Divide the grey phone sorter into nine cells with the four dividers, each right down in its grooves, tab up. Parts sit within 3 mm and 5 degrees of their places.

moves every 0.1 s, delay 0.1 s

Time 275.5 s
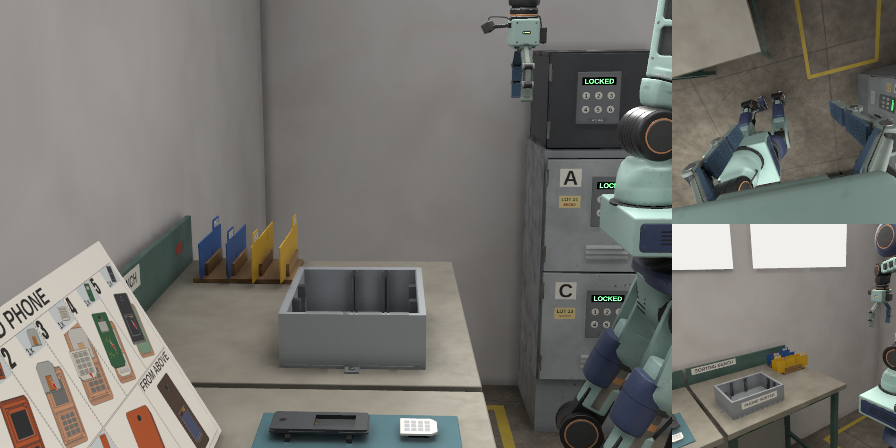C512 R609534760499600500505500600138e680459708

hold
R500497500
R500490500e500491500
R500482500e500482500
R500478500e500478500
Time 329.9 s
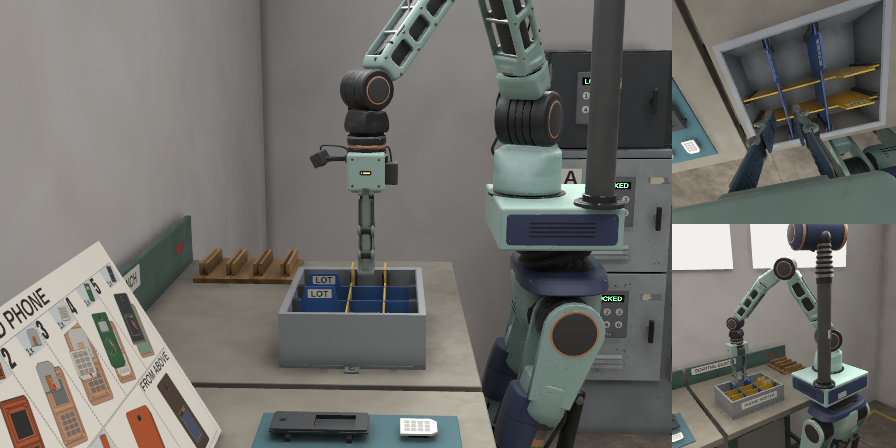C512 R514586600499600498507502600033e568459637

R500455500500500500540
R500462501500501500540
R500471500501500500540
R501481499501500499540
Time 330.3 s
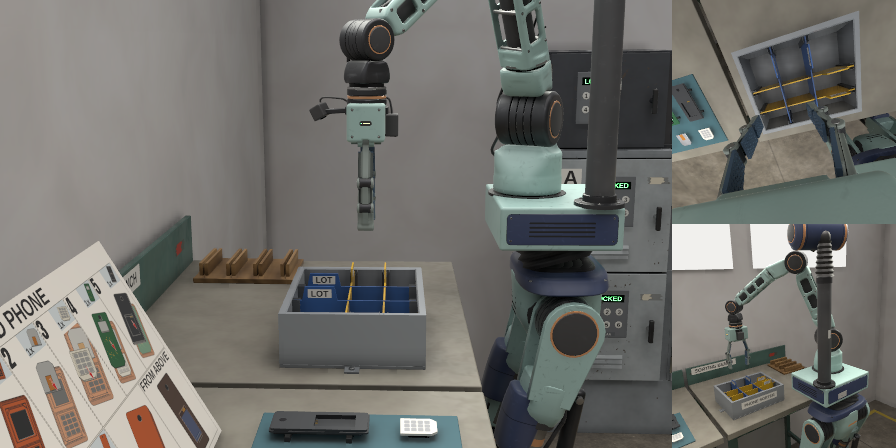C512 R514567601499600499508502600085e575453646

R500489499500500499540
R500495501500500500532
hold
hold
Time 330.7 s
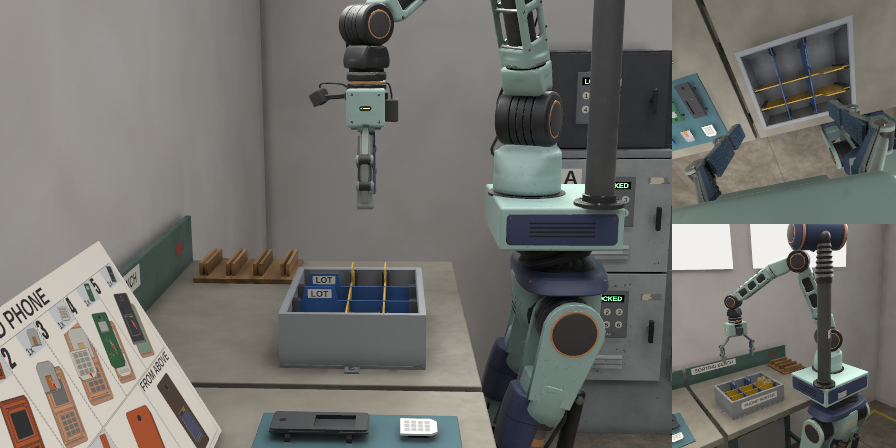C512 R514563601500600499508501600138e576452648

hold
hold
hold
hold
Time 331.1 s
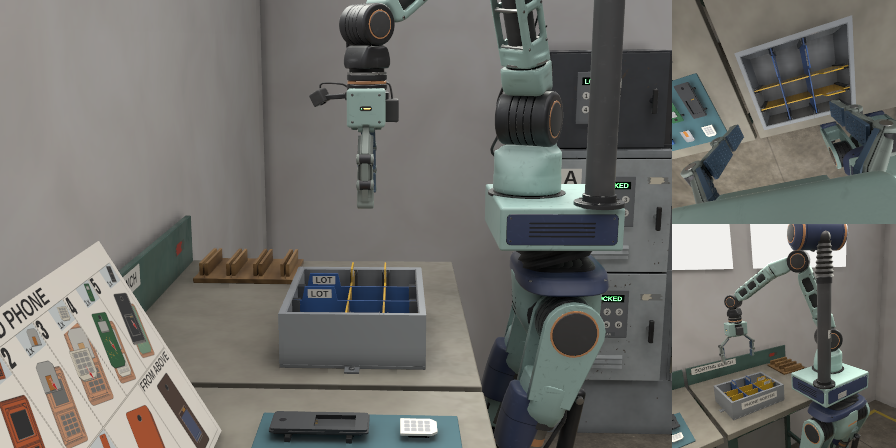C512 R514563601500600499508501600138e576452648

hold
hold
hold
hold
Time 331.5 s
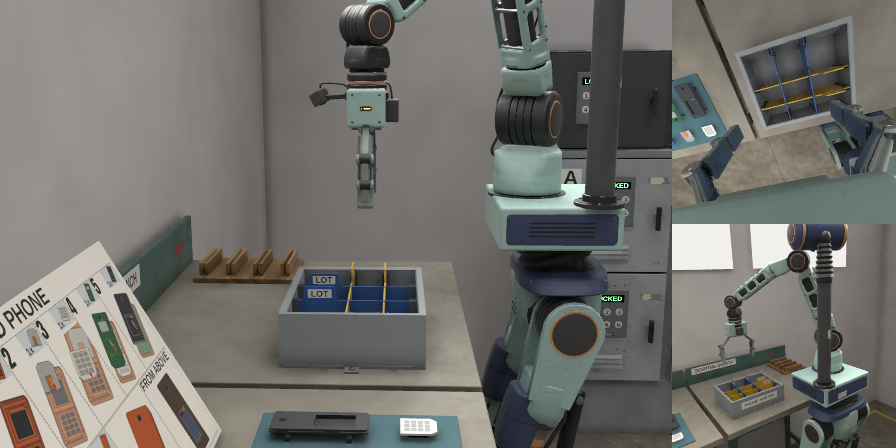C512 R514563601500600499508501600138e576452648

done
